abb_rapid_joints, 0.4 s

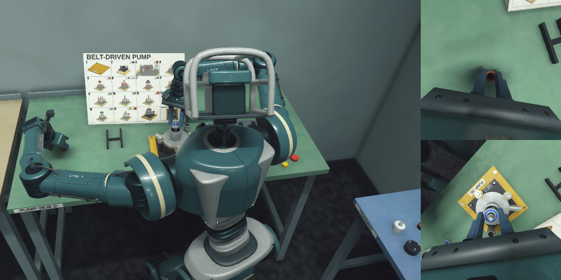R joints 105 32 -98 104 -65 80 -62, 398 -61 157, -17 19 -97, 76 65 0, 30. L joints 76 49 -85 62 -75 58 -45, 621 325 24, 32 -38 -86, -76 -65 0, 20. Torso joints 349. Base. Camera -550 465 1082, 59 -44 -68, -54 -84 7
T_ROB_R: MoveAbsJ [105.1,32.0,-98.4,104.0,-64.9,79.7,-61.6], vmax, fine, tool0;
T_ROB_R: g_MoveTo 30.5;
T_ROB_L: MoveAbsJ [76.0,49.5,-84.8,62.3,-74.6,57.8,-44.6], vmax, fine, tool0;
T_ROB_L: g_MoveTo 20.4;
Set_torso [348.6];
Set_base [0.0,0.0,0.0];

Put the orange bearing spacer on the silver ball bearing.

T_ROB_R: MoveAbsJ [103.3,32.1,-99.4,104.5,-66.8,78.0,-61.6], vmax, fine, tool0;
T_ROB_R: g_MoveTo 21.3;
T_ROB_L: MoveAbsJ [75.9,49.6,-84.8,62.5,-74.6,57.7,-44.6], vmax, fine, tool0;
T_ROB_L: g_MoveTo 11.4;
